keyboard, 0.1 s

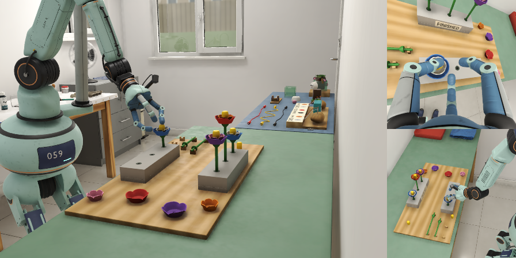R -132 263 1142, 54 63 -56, -74 2 -68, 35, tips 0 -25 146, 22 13 146, -22 13 146. Base. Camera 406, -1 25 97, 100 3 0

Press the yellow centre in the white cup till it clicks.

> r1 w1 z3
